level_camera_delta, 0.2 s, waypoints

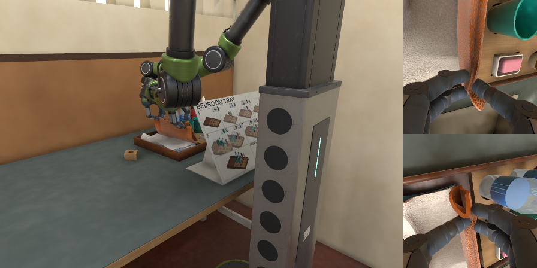R -212 325 1265, 29 91 30, 64 -42 65, 1, tips 0 -8 142, 12 10 146, -12 10 145. L -82 324 1138, 30 91 30, 63 -42 65, 3, tips 0 10 143, 12 -9 144, -12 -10 145. Base. Camera 448, 0 31 95, 100 0 0

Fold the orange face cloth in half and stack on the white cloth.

R491511489500498500499t500514493i500485493m500486493 L493511492500499500497t500483491i500511495m500513494 B500500500
